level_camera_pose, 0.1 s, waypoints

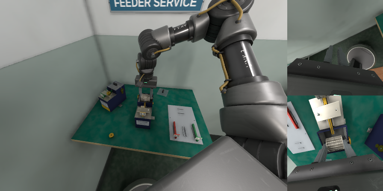R 13 375 425, 0 100 0, -99 0 13, 49. L -335 203 29, -47 85 -23, 65 51 56, 16. Base. Head -26 42. Camera 525, 0 66 75, 100 0 0
R503594356500600500401500513049 L416551257453585477565551556016 B500500500 E500500

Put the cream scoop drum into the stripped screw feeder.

R503597356500600501401500514040 L416551257454586477566550556016 E501500
